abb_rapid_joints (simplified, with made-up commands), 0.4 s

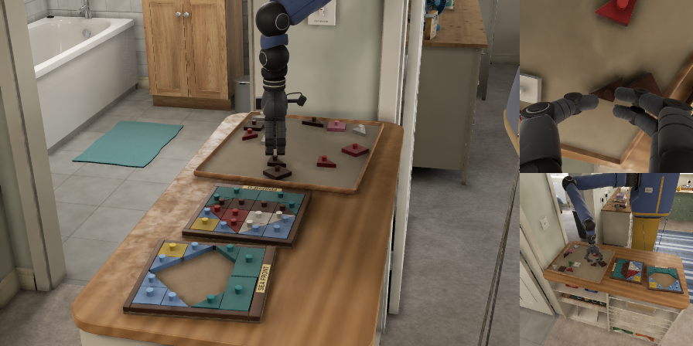R joints 97 59 -123 102 -64 -3 32, 685 -484 47, 1 0 -100, -17 98 0, 22, tips 0 -23 158, 15 22 160, -15 21 160. Torso joints 835. Base. Camera 439 1244 777, 15 -90 -42, -99 -16 -2
MoveAbsJ [97.5,58.7,-123.1,102.5,-63.7,-2.6,32.2], v10, fine, tool0;
g_MoveTo 22.1;
Set_thumb [0.0,-23.2,158.1];
Set_index [15.2,21.5,159.7];
Set_middle [-15.2,21.4,159.6];
Set_torso [834.9];
Set_base [0.0,0.0,0.0];

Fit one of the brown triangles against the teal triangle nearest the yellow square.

MoveAbsJ [95.4,58.2,-123.1,101.3,-61.9,-3.4,31.2], v60, fine, tool0;
g_MoveTo 8.1;
Set_thumb [0.0,-17.0,158.1];
Set_index [15.2,12.8,159.8];
Set_middle [-15.2,14.4,159.6];
Set_base [0.0,0.1,0.0];
